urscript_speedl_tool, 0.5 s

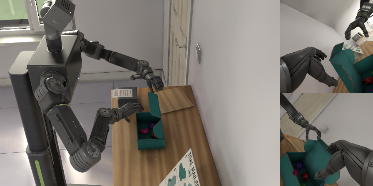R -51 1205 1419, 46 81 37, 65 -59 48, 74, tips 12 -4 105, 18 83 105, 3 82 106, -10 83 102, -24 83 89. L 59 1215 1608, 31 62 -72, -25 79 56, 75, tips 13 4 104, 17 -83 105, 4 -83 105, -11 -83 102, -23 -83 88. Base. Camera 1397, -1 60 80, 100 2 0

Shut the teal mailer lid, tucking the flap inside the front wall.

speedl(in_tool([-0.150, 0.055, 0.015, -0.25, 0.41, -0.46]), a=5) # right
rq_move(23) # right
set_thumb([0.000, 0.000, 0.000]) # right
set_index([0.000, 0.000, 0.000]) # right
set_middle([0.000, 0.000, 0.000]) # right
set_ring([0.000, 0.000, 0.000]) # right
set_little([0.000, 0.000, 0.000]) # right
speedl(in_tool([-0.001, -0.009, 0.011, 0.00, 0.00, 0.00]), a=5) # left
rq_move(20) # left
set_thumb([0.000, 0.000, 0.000]) # left
set_index([0.000, 0.000, 0.000]) # left
set_middle([0.000, 0.000, 0.000]) # left
set_ring([0.000, 0.000, 0.000]) # left
set_little([0.000, 0.000, 0.000]) # left
set_base([0.000, 0.000, 0.000])
